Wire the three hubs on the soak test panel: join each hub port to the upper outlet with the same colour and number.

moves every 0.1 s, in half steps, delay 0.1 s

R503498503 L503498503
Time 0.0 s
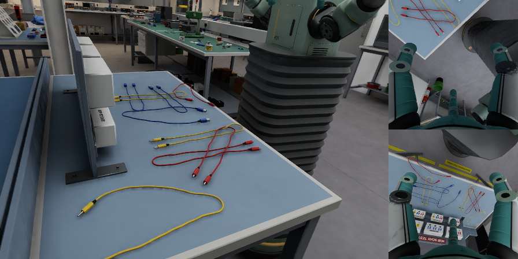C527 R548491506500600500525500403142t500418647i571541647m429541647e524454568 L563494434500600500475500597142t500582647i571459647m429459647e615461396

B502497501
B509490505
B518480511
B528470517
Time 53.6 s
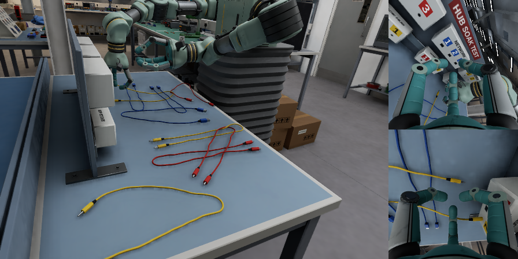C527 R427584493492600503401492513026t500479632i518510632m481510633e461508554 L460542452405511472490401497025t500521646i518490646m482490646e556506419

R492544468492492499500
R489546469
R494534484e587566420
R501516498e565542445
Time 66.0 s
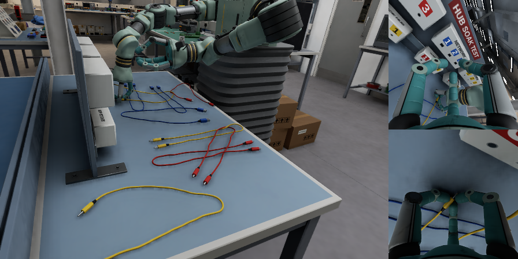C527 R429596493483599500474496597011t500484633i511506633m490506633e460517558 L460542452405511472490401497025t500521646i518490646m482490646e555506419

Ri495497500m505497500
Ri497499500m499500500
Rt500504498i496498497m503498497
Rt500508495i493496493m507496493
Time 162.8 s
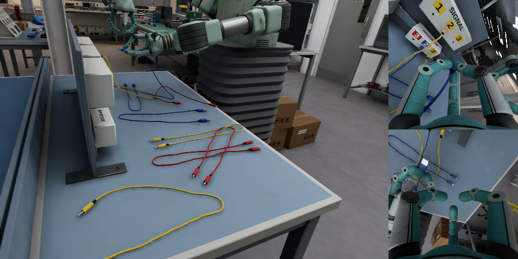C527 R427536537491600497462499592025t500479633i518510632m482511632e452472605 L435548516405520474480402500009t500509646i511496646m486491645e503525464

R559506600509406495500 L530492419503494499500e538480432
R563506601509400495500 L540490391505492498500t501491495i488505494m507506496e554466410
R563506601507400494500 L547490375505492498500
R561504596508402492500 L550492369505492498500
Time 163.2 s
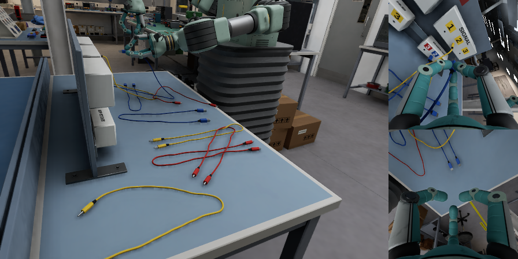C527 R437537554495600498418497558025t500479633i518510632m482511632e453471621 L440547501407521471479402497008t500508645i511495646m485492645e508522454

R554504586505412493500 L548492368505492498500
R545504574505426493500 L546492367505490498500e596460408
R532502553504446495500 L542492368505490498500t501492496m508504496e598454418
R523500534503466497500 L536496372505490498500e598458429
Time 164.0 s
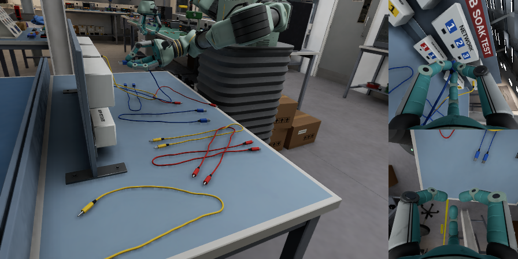C527 R448539572500600500400500498025t500479633i518510632m482511632e459472641 L449548458410525464477403489008t500508645i510494646m485492645e539510426

L464518478
L477510488
L489502495
hold
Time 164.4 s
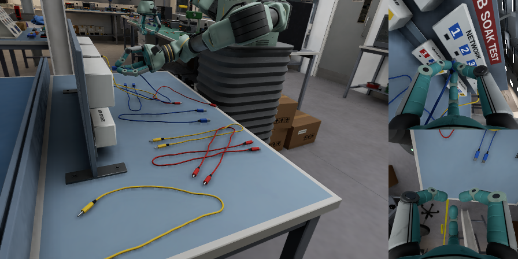C527 R447539572500600500400500498025t500479633i518510632m482511632e459472641 L443551454410525464477403489008t500508645i510494646m485492645e538510426

Lt501492496i489507493m508503496
hold
hold
hold
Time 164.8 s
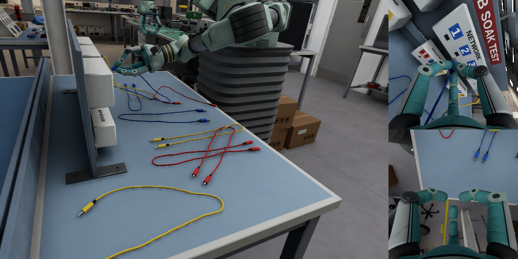C527 R447539572500600500400500498025t500479633i518510632m482511632e459472641 L442552453410525464477403489008t500508645i511495646m485492645e538510426

hold
R501498503
L503498503
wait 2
L502496501
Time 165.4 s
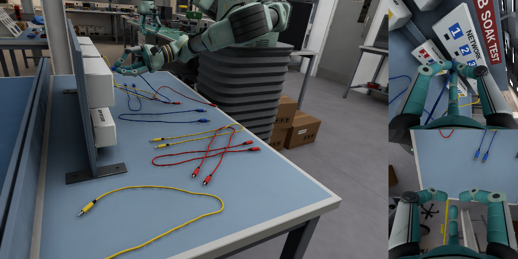C527 R447539572500600500400500498025t500479633i518510632m482511632e459472641 L442552454410525464477403489008t500508645i511495646m485492645e538510426

hold
L501496498
L493496495
L482494490
L477494488502500501500
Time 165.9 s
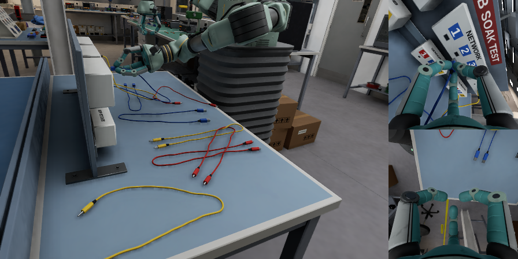C527 R447539572500600500400500498025t500479633i518510632m482511632e459472641 L442552453410525464477403489008t500508645i511495646m485492645e538510426

L477494488
L482496492
L485496494
L489498495499500502500
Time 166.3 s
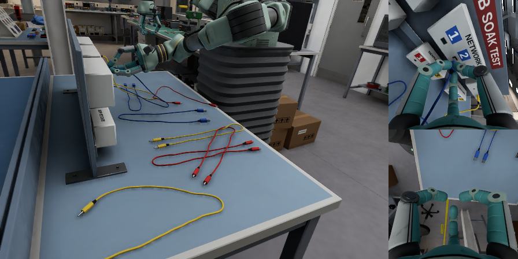C527 R447539572500600500400500498025t500479633i518510632m482511632e459472641 L437551451410525464477403488008t500508645i511495646m485492645e537509427

L492496494t501493496i488507493m508503496
L490498493498500504500t501492495i486508492m510504495
L487496494t501491495i484509491m511506495
Lt501490494i483510489m513507493
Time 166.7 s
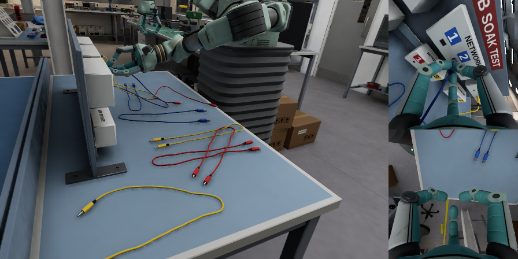C527 R448539572500600500400500498025t500479633i518510632m482511632e459472641 L437551451410524464478403489007t500506644i511494646m487490644e536509427

Lt502491495m512508494
Lt502492496i482510489
Lt502492496i482509490
Lt502492496i482508490
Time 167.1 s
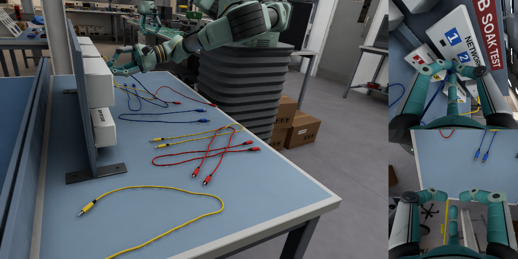C527 R448539572500600500400500498025t500479633i518510632m482511632e459472641 L436551450410524464479403489006t500505644i511495646m487490644e536509427

L492498499501500503500t502492496
L493498497510500507500t502493496m511509494
L494498498518498510500t502493496
L493498497518498510500t502493496
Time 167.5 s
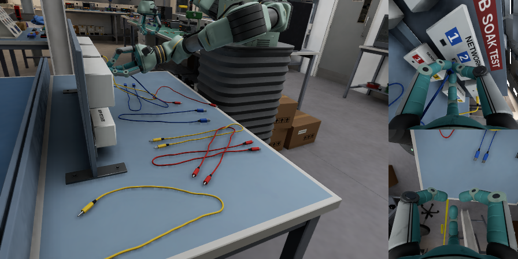C527 R447539572500600500400500498025t500479633i518510632m482511632e459472641 L436551450410524465480403486006t500505644i511495646m487490644e536510427

L492498499t502493496i481508489
Lt502493496
Lt502493497
Lt502493497
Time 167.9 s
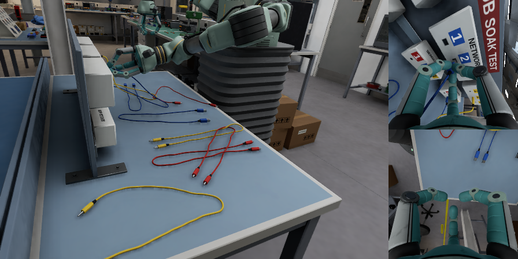C527 R447539572500600500400500498025t500479633i518510632m482511632e459472641 L436551450409523465483404480006t500505643i511494646m487491644e537511427

Lt502493497
Lt502493496i482508489
L492496499497500501500t502494496
L493496501487500494500t502494496i481507489e483484508
L495496502474500489500t502494497
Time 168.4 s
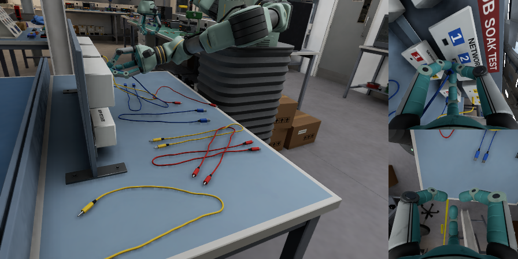C527 R447539572500600500400500498025t500479633i518510632m482511632e459472641 L436551450409523465483403480006t500505643i511494646m487491644e537511427

L494494504469500487500t502494497
L491494501472500488500t502494497
L492494499482500492500t502494497i481508489m512507494
L491496496t502494497
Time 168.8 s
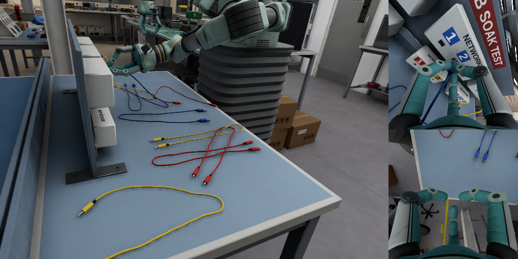C527 R447539572500600500400500498025t500479633i518510632m482511632e459472641 L436551451411524462476403496006t500505644i510494646m486492644e534508428

Lt502494497
Lt502494497
Lt502494497
Lt502494497
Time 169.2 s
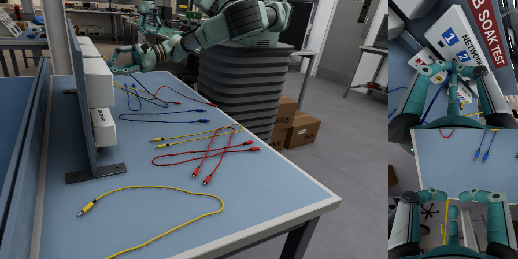C527 R448539572500600500400500498025t500479633i518510632m482511632e459472641 L436551450411524461474403498006t500505643i510494646m486491644e534507429

Lt502494497m513506494
L492496499503500503500t502494498
L496498498519500511500t502495498
L499500497537500520500t502495498
L498500495547500522500t502495497
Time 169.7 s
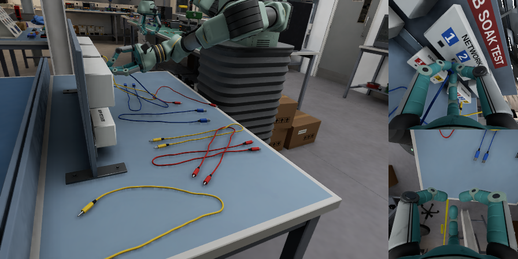C527 R447539572500600500400500498025t500479633i518510632m482511632e459472641 L436551451411524462476403495006t500505644i510494646m486491644e534508428

L493500495543500521500t502495497
L493496497529500514500t502495497
L492496499514500508500t502495497
L490494498t502495497m513507493
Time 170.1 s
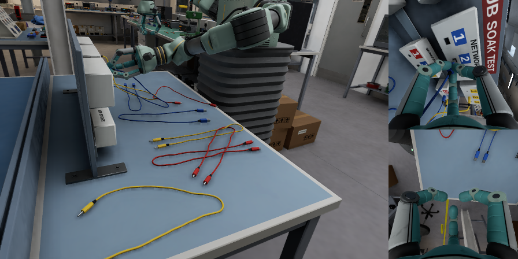C527 R447539572500600500400500498025t500479633i518510632m482511632e459472641 L436552450408522468487405471006t500505644i510494646m486491645e539513426

Lt502495497
Lt502495498i480508488
Lt502495498
Lt502495498
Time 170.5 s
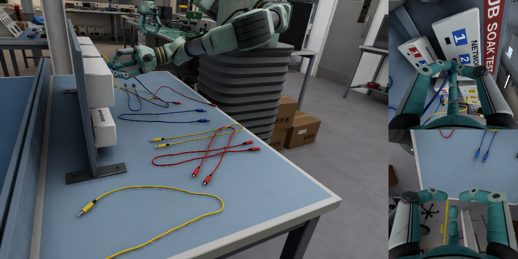C527 R447539572500600500400500498025t500479633i518510632m482511632e459472641 L436552450408522468488406469006t500505643i510494646m486491644e539513426

L492496499497500501500t502495498
L494496499485500496500t502495498
L493496501468500488500t502495497m514506493e472480514
L492494503450500479500t502495497
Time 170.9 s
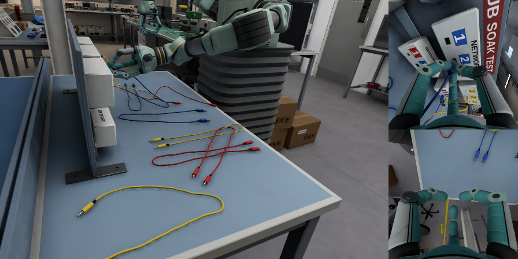C527 R447539572500600500400500498025t500479633i518510632m482511632e459472641 L436552450408522468487405471006t500505644i510494646m486491644e539513426

L492494503441500475500t502495497
L492494503449498478500t502496498
L491496501463498484500t502496498i480507488
L492496499480498491500t502496498
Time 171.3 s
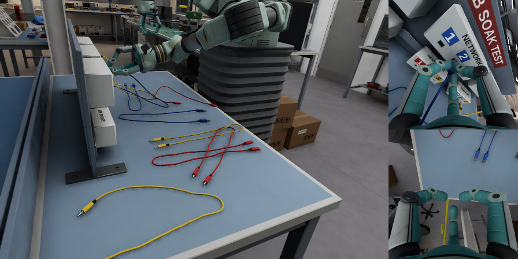C527 R447539572500600500400500498025t500479633i518510632m482511632e459472641 L436551451411524461474403501006t500505644i510494646m486491644e534508429

L493494495491500496500t502496498
L493496495t502496498
Lt502496498
Lt502496498
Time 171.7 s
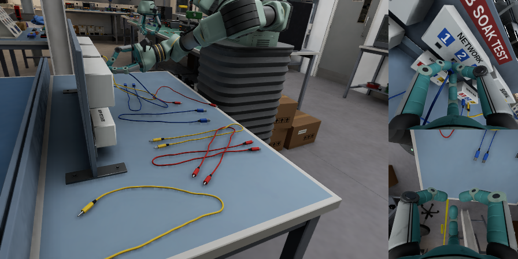C527 R447539572500600500400500498025t500479633i518510632m482511632e459472641 L436551451412524459470405509006t500505644i510494646m486491644e532506430

Lt502496499
Lt502496499
L491496496t502496498
L488496493507500505500t502496498
